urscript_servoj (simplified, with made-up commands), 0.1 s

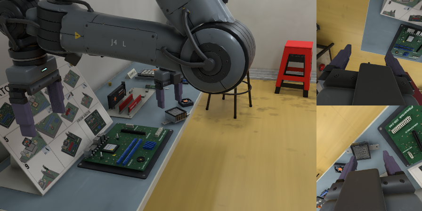R joints -46 45 -25 118 -18 -57 -80, 74 -266 88, -1 0 -100, 58 82 0, 72. L joints -38 6 -4 142 7 -103 0, 212 242 265, 0 0 -100, 0 -100 0, 94. Torso joints 714. Base. Camera -187 721 550, 27 -86 -42, -96 -27 -5
right: servoj([-0.7955, 0.7939, -0.4312, 2.0631, -0.3067, -0.9953, -1.3987])
right: rq_move(59)
left: servoj([-0.6686, 0.0971, -0.0775, 2.4718, 0.1284, -1.7998, -0.0043])
left: rq_move(0)
set_torso([0.714])
set_base([0.000, 0.000, 0.0000])

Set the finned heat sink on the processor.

right: servoj([-0.8294, 0.8303, -0.4243, 2.0194, -0.2659, -0.9182, -1.4005])
left: servoj([-0.6688, 0.0989, -0.0776, 2.4722, 0.1276, -1.7996, -0.0022])
